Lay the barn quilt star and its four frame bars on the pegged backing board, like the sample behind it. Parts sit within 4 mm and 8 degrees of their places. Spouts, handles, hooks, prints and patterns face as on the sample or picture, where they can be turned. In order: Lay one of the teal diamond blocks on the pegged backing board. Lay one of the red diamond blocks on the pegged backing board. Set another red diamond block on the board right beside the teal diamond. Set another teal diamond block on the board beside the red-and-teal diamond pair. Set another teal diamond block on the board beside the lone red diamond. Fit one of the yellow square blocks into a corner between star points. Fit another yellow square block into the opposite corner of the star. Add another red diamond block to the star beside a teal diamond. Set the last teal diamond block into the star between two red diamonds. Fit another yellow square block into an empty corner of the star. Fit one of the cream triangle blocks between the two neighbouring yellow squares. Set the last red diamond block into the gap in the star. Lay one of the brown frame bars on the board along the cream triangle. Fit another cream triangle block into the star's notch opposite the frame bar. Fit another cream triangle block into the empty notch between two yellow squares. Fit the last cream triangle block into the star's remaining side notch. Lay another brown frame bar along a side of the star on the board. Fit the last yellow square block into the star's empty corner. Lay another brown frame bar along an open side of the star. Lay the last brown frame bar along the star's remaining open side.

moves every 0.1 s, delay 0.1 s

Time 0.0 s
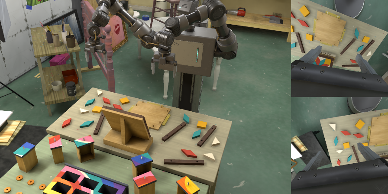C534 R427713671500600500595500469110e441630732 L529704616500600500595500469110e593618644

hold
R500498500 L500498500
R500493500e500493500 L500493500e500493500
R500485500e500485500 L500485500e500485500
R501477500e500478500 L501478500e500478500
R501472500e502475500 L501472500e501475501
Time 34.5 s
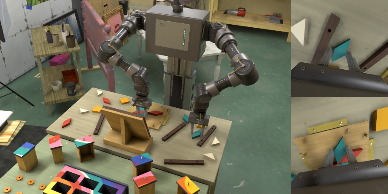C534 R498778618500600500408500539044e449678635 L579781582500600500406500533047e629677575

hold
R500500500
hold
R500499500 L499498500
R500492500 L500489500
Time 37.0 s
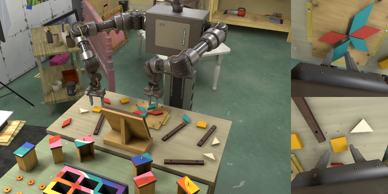C534 R428775641500600500403500526063e403668683 L517772639500600500408500539036e550678595

R500502501
L500500500
hold
hold
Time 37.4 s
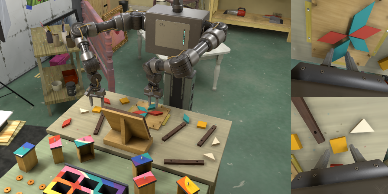C534 R427775641500600500403500526063e403668683 L517773639500600500408500539036e550678595

hold
R500502500500499500500 L501503500
R500505500 L501506500
R500508500 L501509500500501500500
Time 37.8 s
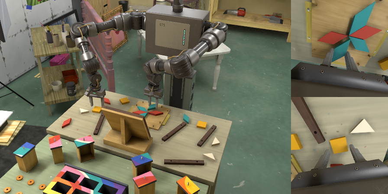C534 R427776641500600500403500525063e403668683 L517774639500600500408500539036e550679595

R500508499 L501509499
R500508499 L502509498
R500506500e502501496 L502508497
R501504500 L501505497
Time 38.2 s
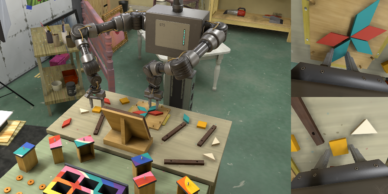C534 R427779641500600500403500525063e404670682 L517777638500600500408500540036e551681595

R501502500500500500485 L501503498500500500510
L501501499500500500508
hold
hold
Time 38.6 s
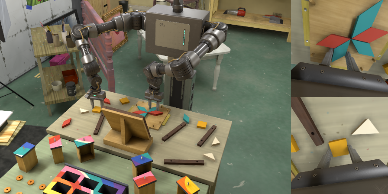C534 R428780641500600500403500525052e404670681 L518778637500600500408500540044e551682595

R500498500 L500498500
R500491500 L500492500
R501481499 L501485499
R508474497499501500500 L508479496
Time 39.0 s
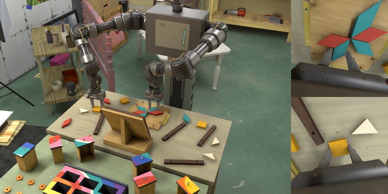C534 R427777641500600500403500525052e404668682 L517775637500600500408500540044e551680594

R519473494 L519478492500499500519
R536479489499502498500 L536484483
R551488484500503497500 L551491476500499500500
R562495480500505497500e523503460 L562497470e554492470
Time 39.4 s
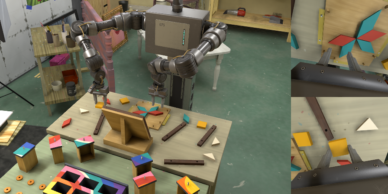C534 R439769637502600499404503528052e406665677 L529769632500600500408500539063e561675586

R566499478500505497500e528507456 L565500469500499500500
R568500478499505497500e532507455 L567501469
R567500480499504496500e534509458 L567500470500498499500
R565499480499504496500 L565499470
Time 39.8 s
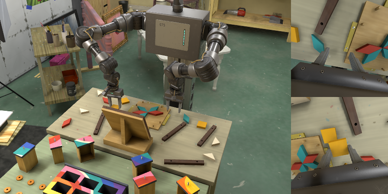C534 R464769628506600498406506534052e417668660 L553769619499600500407500538063e586673575

R563499480499504496500 L566500469
R554501483499504497500 L566501469500499500500
R541503488499503498500 L564502471
R523504493 L554504476500499500500e575495511
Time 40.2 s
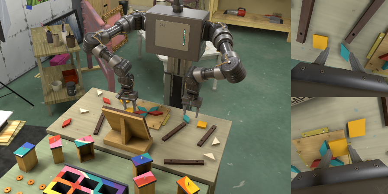C534 R485769621510599497408510538052e429671647 L578769606500600500407500536063e620671573

R509505498 L539508483500499500500
R500505500 L521512490
R498505501 L508514495
L502512498
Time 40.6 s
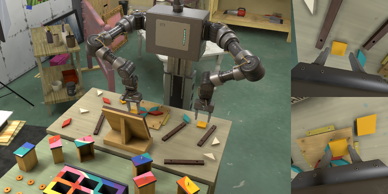C534 R487771621510599496408511539052e431673646 L589773601500600500406499535063e635672576

L500509499
L500505500
hold
hold
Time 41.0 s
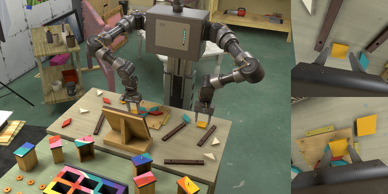C534 R487771621510599496408511539052e431673646 L589776601500600500406500535063e635674576

hold
hold
R500501499 L500501500
R499502499 L499502501
R499505499 L499504501500500499500
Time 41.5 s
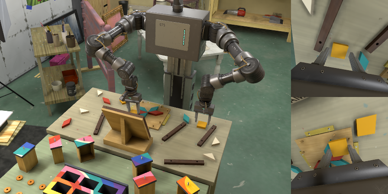C534 R487771620510599496408511539052e431674646 L589776601500600500406500535063e635674576

R499507500 L499506500
R500509500 L500507500
R501509501 L500508500
R502507501 L501507500
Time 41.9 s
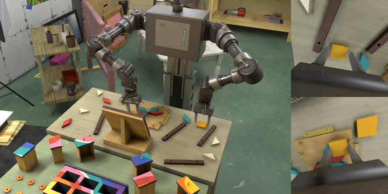C534 R486774620510599496408511539052e432676646 L588778601501600500406500535063e634676576

R502505501499501500500 L500505500
R502504500 L500503500
R501503501500500500510 L499502501500500500485
R500501500500500500508
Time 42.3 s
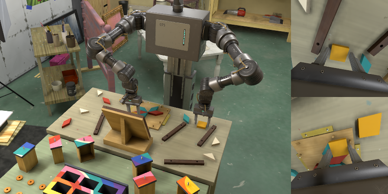C534 R487776620510599495409511539052e432677646 L589780601500600500406500535063e634677577

L500500500
R500500500500500500500
L500498500
R502500500 L500490500
